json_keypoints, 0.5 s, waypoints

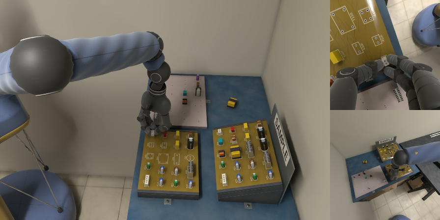R 419 -648 42, -6 5 -100, -24 97 7, 2, tips 0 -14 176, 15 13 178, -15 9 177. Base. Camera -195 -1270 928, 55 50 -67, 68 -73 0
{"arm": {"points": [426.4, -654.3, 161.9, 421.4, -658.6, 41.5, 416.1, -637.0, 43.0], "thumb": [0.0, -14.1, 176.2], "index": [15.2, 12.8, 178.0], "middle": [-15.2, 8.7, 177.2]}, "base": [0.0, 0.0, 0.000]}

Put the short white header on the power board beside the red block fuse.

{"arm": {"points": [426.7, -654.8, 165.8, 421.5, -658.1, 45.5, 416.6, -638.4, 46.9], "thumb": [0.0, -12.8, 175.7], "index": [15.2, 9.0, 176.7], "middle": [-15.2, 8.9, 177.2]}}
